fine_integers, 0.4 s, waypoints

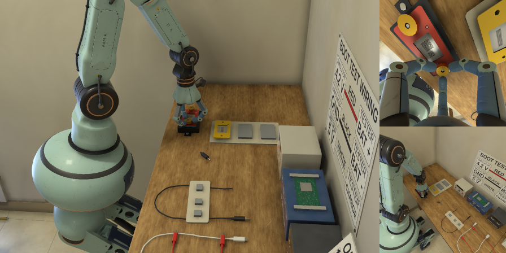R 234 119 36, 1 0 -100, 40 -91 0, 28, tips 0 -22 132, 19 10 132, -19 11 132. Camera 324 -1143 811, -6 85 -53, 100 4 -4
23359,11940,3577,-30721,-6479,-122,2805,0,-2219,13224,1906,1025,13198,-1916,1131,13244

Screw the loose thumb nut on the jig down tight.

23450,11916,3623,-24539,-19648,-193,2832,0,-2316,13242,1964,1082,13296,-1850,1135,13227
